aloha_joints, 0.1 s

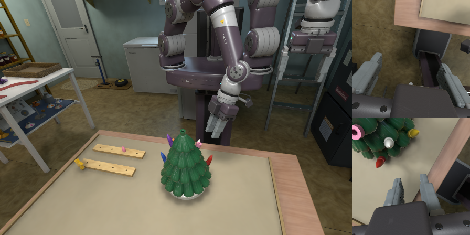R joints -50 31 26 94 -35 38 129, 364 53 989, 22 -28 -94, -76 -65 1, 30. L joints 27 -14 16 127 0 52 -27, 270 294 1175, 0 -1 -100, 0 -100 1, 94. Torso joints 805. Base. Camera 880 110 1404, -78 -29 -56, -30 95 -7
[0.463, -0.247, 0.279, 2.208, 0.008, 0.908, -0.468, 1.00, -0.870, 0.549, 0.453, 1.643, -0.602, 0.657, 2.249, 0.31, 0.805, 0.000, 0.000, 0.000]

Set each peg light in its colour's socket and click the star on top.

[0.463, -0.247, 0.279, 2.208, 0.008, 0.907, -0.468, 1.00, -0.767, 0.421, 0.522, 1.803, -0.647, 0.524, 2.191, 0.31, 0.805, 0.000, 0.000, 0.000]
